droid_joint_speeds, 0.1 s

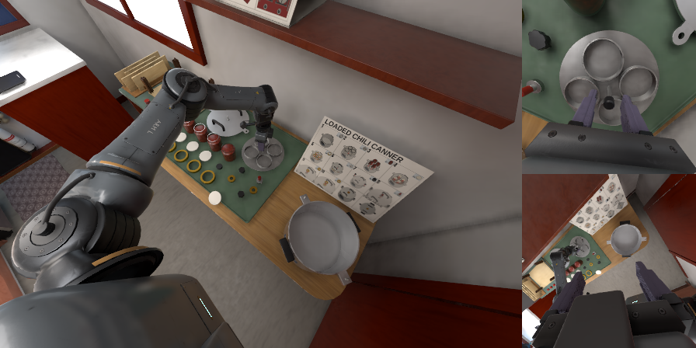R joints 152 2 -137 52 74 112 -53, 450 -13 747, 16 11 -98, -31 -94 -16, 94. L joints 88 40 -123 60 -59 16 56, 572 427 77, 0 0 -100, 85 52 0, 44. Torso joints 766. Base. Head 47 63. Camera 203 46 789, 31 33 -89, 73 -68 0

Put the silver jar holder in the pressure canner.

[0.00, 0.00, 0.00, 0.00, 0.00, 0.00, 0.00, 0.00, -0.01, -0.04, 0.00, -0.05, 0.00, 0.02, 0.00, 0.96, 0.000, 0.000, 0.000, 0.00, 0.00, 0.00]
